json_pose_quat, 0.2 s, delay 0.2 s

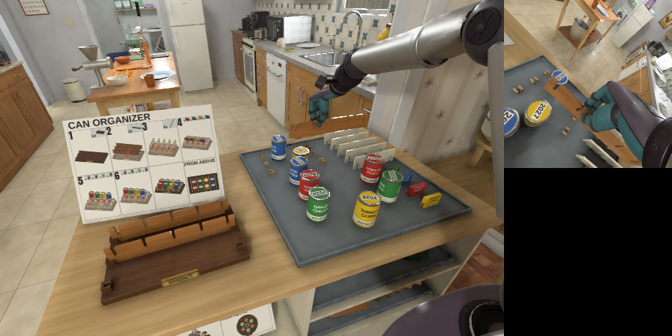R 715 -46 167, 1 0 -100, 98 20 1, 1, tips 15 38 124, 21 55 126, 4 53 125, -13 51 121, -28 51 110. Base. Camera 32 382 528, 79 -22 -57, -30 -95 -5
{"arm": {"position": [0.715, -0.046, 0.167], "rotation": [0.002, 0.634, 0.774, 0.002], "gripper": 0.001, "thumb": [0.015, 0.038, 0.124], "index": [0.021, 0.055, 0.126], "middle": [0.004, 0.053, 0.125], "ring": [-0.013, 0.051, 0.121], "little": [-0.028, 0.051, 0.110]}, "base": [0.000, 0.000, 0.000]}

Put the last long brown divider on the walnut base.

{"arm": {"position": [0.651, 0.078, 0.180], "rotation": [0.007, 0.633, 0.774, 0.001], "gripper": 0.000, "thumb": [0.016, 0.051, 0.119], "index": [0.020, 0.047, 0.123], "middle": [0.004, 0.049, 0.123], "ring": [-0.012, 0.049, 0.120]}}
